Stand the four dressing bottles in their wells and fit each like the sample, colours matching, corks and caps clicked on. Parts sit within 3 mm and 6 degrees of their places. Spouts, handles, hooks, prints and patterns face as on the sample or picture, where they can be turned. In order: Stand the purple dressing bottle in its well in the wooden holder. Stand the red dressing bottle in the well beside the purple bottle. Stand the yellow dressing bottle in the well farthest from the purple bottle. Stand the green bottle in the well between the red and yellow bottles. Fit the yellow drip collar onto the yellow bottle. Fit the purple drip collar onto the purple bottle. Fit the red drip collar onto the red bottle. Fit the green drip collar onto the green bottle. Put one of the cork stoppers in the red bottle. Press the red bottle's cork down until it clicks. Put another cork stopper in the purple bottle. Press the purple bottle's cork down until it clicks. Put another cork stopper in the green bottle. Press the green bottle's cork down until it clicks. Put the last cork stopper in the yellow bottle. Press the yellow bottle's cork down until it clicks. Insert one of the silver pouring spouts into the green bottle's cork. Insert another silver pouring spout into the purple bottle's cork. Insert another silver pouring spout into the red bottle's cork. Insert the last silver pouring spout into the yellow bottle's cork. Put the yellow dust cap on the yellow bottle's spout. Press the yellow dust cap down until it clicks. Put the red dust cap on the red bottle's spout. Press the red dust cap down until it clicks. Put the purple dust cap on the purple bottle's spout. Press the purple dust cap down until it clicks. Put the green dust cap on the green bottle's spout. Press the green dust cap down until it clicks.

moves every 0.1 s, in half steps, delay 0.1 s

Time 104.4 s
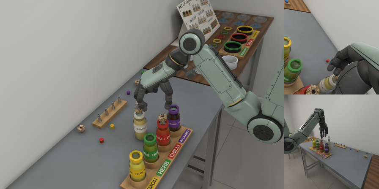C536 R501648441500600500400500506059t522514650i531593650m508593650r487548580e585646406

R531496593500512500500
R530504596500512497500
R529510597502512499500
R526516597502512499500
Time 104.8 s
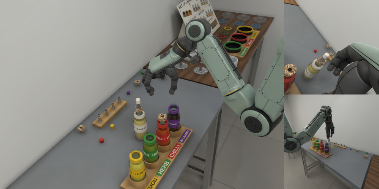C536 R508647462500600500401500514055t519518649i531593650m508593650r487548580e582645412

R524520598502514499500
R521522597502514499500
R519524597502514499500
R516528596503514500500
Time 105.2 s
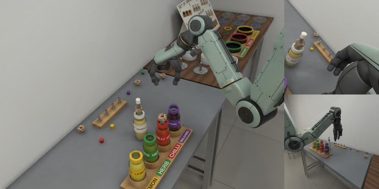C536 R513652483500600499403500524055t519519649i531593650m508593650r487548580e581643420

R514530597503514500500
R511530597502514499500
R510532595502514499500
R508536595503514500500
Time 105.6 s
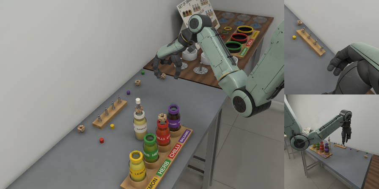C536 R516658505500600499406500534055t519519649i531593650m508593650r487548580e579641429

R505536594503514500500
R502536594502514499500
R499538593503512500500
R498542594503512500500
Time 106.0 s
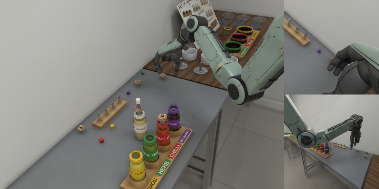C536 R518666526500600499410500544055t519519649i531593650m508593650r487548580e577636440

R496542593503512500500
R496540588504510499500
R492542583504508499500
R490540573503508500500
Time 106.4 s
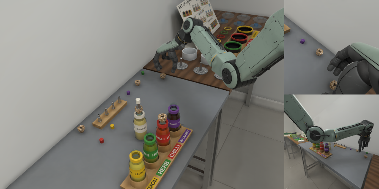C536 R517676546500600499414500551055t519519649i531593650m508593650r487548580e575629453

R489536564503506500500
R488532557503506500500
R489528544
R492522530
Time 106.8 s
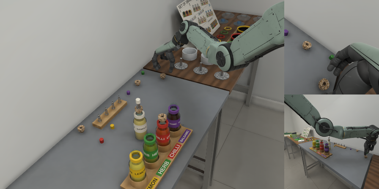C536 R516684560499600499416500555055t519519649i531593650m508593650r487548580e572619466

R493512515
R495504503502502499500
hold
hold
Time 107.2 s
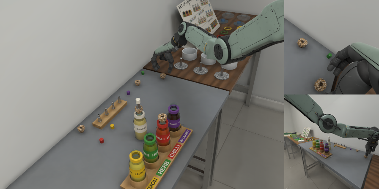C536 R515686563500600499417500555055t519519649i531593650m508593650r487548580e570614470

hold
hold
hold
R498500501
hold
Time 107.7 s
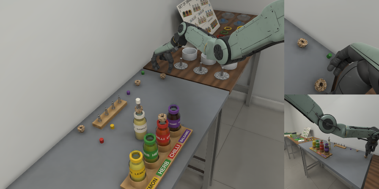C536 R515686563500600500417500555055t519519649i531593650m508593650r487548580e570615470

hold
R499502498
R498510494t500504500i500497501m500496500
R496518491t500505500i500496501m500495500
R497524492t500505500i500495500m500495500
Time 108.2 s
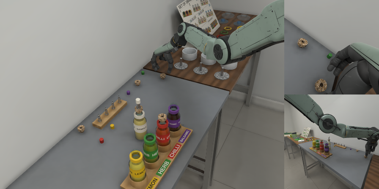C536 R514687563500600500417500555054t519519649i531592650m508592650r487548580e570614470

R497526495t500505500i500493500m500495500
R498524497t500504500i500493500m500495500
R499516498t500505500i500494500m500495500
R500510500t500505500i500493500m500495500
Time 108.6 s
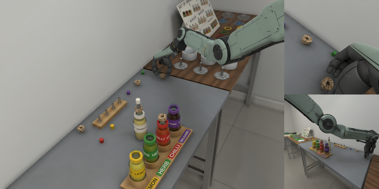C536 R514693561500600500417500555039t520526649i531583650m508584650r487548580e569614470

R500506500t500505500i500493500m500495500
Rt500505500i500494500m500495500
Rt500505500i500493500m500495500
Rt500506500i500493500m500495500
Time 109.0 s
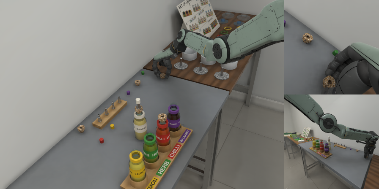C536 R514694561500600500417500555027t520531649i531576650m508579650r487548580e569614471

Rt500501499i499499499m500495500
R499502498t500504499i499496499m500499500
Rt501511497i499493498m500497498r500500499
Rt502518496i499490497m500495497r500500496
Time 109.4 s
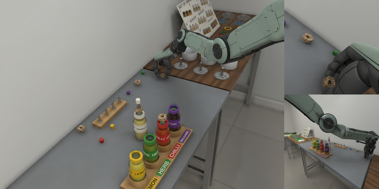C536 R514694561500600500417500555024t519531649i531574650m508575650r487548580e569614471

Rt502519495i498490497m500493497
R500500500r500500496
R500496500r500500497
R500490500r500500497
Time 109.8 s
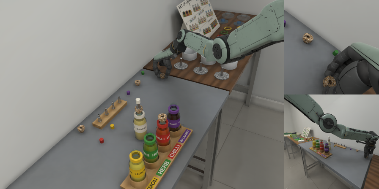C536 R514694561500600500417500555021t519533649i531573651m508575650r487549575e569614471

R500478493500498500500t502515497m499495498r500501497
R501468484r500501497
R503464469500496500500m500494498r500501497
R502460454500496500500t503518496i498489497r500501497
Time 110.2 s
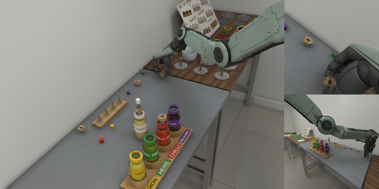C536 R514690560500600500416500555022t519533649i531573651m508575650r487549571e570617467

R503458444500496500500t503519494m500493497
R503456437500494500500t503520494i498488496m499492497r500501498
R504456432499492498500r500502499
R505452423497492500500
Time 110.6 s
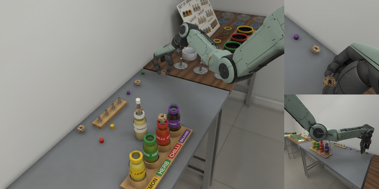C536 R514680548500600501414499552021t519534649i531573651m508575650r487551568e573627456

R504450414497492500500
R503450410497490500500
R504450407497490500500
R504452407497490500500
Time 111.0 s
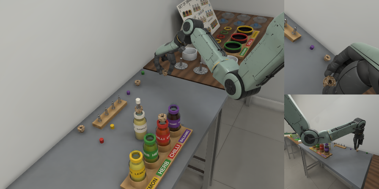C536 R515669530500600501411499546021t519534649i532573651m507575650r487552568e576635443

R502456406497490500500
R504458404497490500500
R504458404497490500500
R503460403497490500500
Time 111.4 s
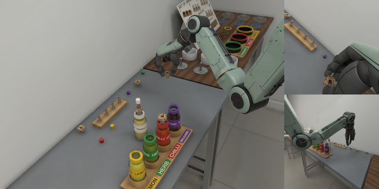C536 R517658506500600501408499539021t519534649i532573651m507575650r487552568e580641428

R503464403497490500500
R502466401497490500500
R502470401497492500500
R501474400497492500500
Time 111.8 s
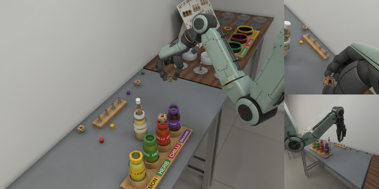C536 R517651487500600501406499533021t519534649i532573651m507575650r487552568e582643420

R501480397497492500500
R502492401497494500500
R502506408497496500500
R502520433498496501500
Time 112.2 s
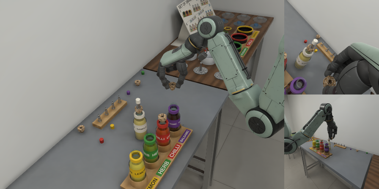C536 R518646465500600501404500529021t519534649i532573651m507575650r487552568e587646409

R500528466
R500522486497498500500
R498510497
hold
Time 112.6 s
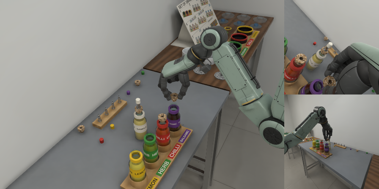C536 R518651455500600500404500527021t519534649i532573651m507575650r487552568e593646400

R500500500
hold
hold
hold
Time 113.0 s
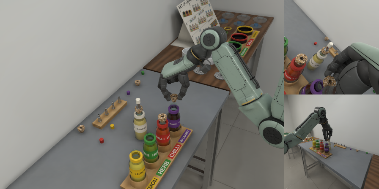C536 R518651455500600500404500527021t519534649i532573651m507575650r487552568e593646400

hold
hold
R499506496
R497512492
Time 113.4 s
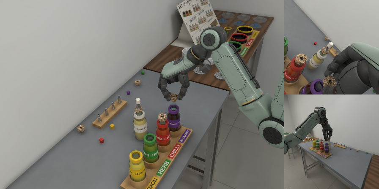C536 R518652455500600500404500527021t519534649i532573651m507575650r487552568e593646400

R495514493
R498512497
R500510500
R501510502t504519495i497487496
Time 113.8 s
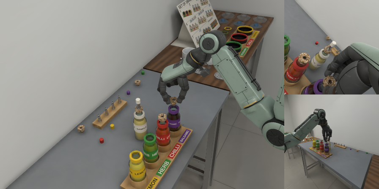C536 R517654454500600500404500526021t519534649i532573651m507575650r487552568e595646399

R500512500
R500514500
R500514500
R500510500
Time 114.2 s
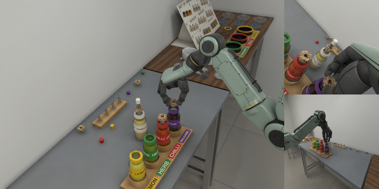C536 R517657454500600500404500527021t520534649i531574651m507574650r487552568e596646397

hold
hold
R500502500t501510498i499493498m500496499
R500500500t499500500i500499500m500499500
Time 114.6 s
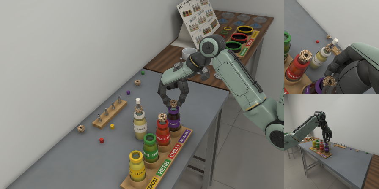C536 R518657454500600500404500527021t520534649i531573651m507574650r487552568e596646397

Rt500499500i500501500m500501500
hold
Rt501500500i500501500m500501500
Ri500501500m500502500
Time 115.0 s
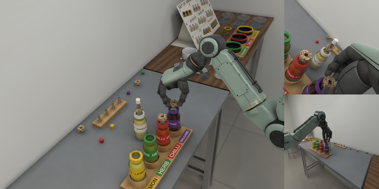C536 R518657454500600500404500527025t519531649i531575651m507576650r487552568e596646397

R500498500t500496500i499505500m500505500r500500501
R500496500t500492499i499511499m500509500r500498505
R500488500i499511499r500499506
R500484500t500497500i500506499m501505500r500499506
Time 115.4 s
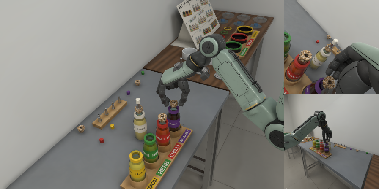C536 R518657454500600500404500527037t520526649i531583651m507583650r487551571e596646397

R498480501t500501500r500499506
R494480502t500503500r500498505
R482486505r500498504
R470494509
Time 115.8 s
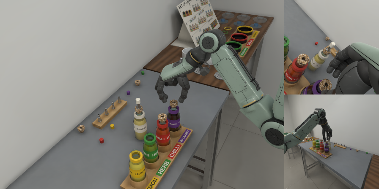C536 R516652454500600500404500527040t520526649i531586650m508586650r487549579e593646400

R468502510
R474506508
R488508504
R497510502501500502500
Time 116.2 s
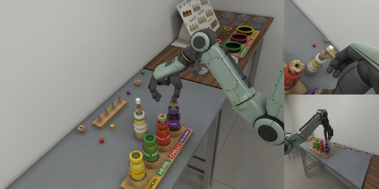C536 R510653456500600500404501527040t520527648i531586650m508586650r487548579e590646403

R500516500
R502522499
R500530500
R498536501t501499501
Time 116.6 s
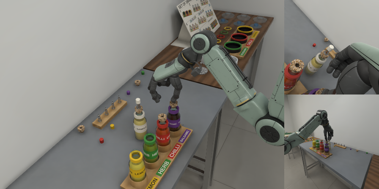C536 R511654456500600501404500527039t519528648i531586650m508586650r487548579e591646403

R498536501
R500536503t502498502
hold
Rt503497502
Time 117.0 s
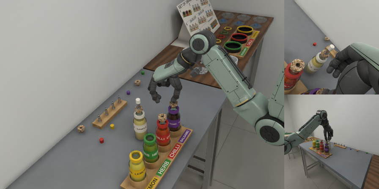C536 R511654456502600501404501527038t518528648i531586650m508586650r487548579e590646403

R500534503t503494502i500502500m500503500
R500522503t504489502i500506500m500506500
R500506503t504486502i500507500m500507500
R499492506499500506500t504485502
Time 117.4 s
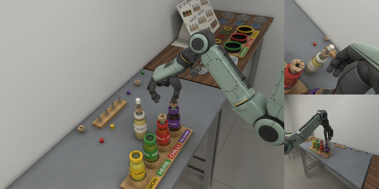C536 R510654456502600501404502527045t519526649i531590650m508590650r487548579e590646404

R498478514499504506500t503488501i500502500
R489474537500510503500t500497500
R479480564501514502500t498504499
R470496587501518502500t497506499
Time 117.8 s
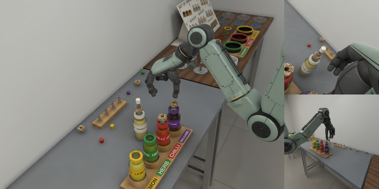C536 R508650462500600500405500532061t522513650i531593650m508593650r487548579e586646407

R468506598500522500500t498505499
R468512598500524500500
R468516598501524502500
R470522597503524500500
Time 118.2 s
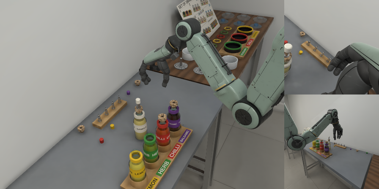C536 R501652483500600499412501547055t520519649i531593650m508593650r487548579e577643419

R470528597503524500500
R469534595503524500500
R470536594503522500500
R471538591503518500500
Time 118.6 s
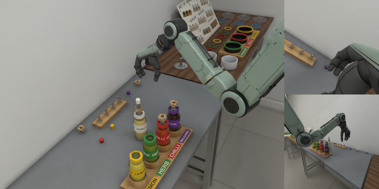C536 R494659507501600499423501563055t520519649i531593650m508593650r487548579e569638431

R471540591504518502500
R472544590504516502500
R474548589503514500500
R473550584503512500500
